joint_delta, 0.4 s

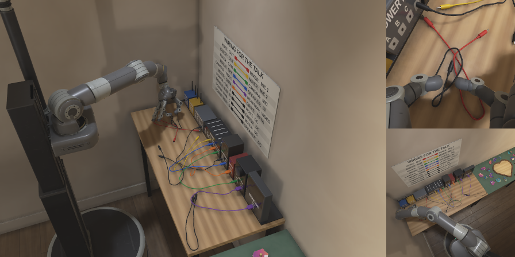R joints -21 85 43 54 138 -102 80, 628 306 65, 10 -54 -84, -94 -32 9, 19, tips 0 -26 158, 30 121 160, 0 17 160, -30 125 157. Torso joints 924. Base. Camera 155 -1349 1382, 26 72 -64, 94 -35 -1

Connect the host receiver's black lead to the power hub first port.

R461547476403544438533495t500505500i500504496m500497499r500499501 B500500500
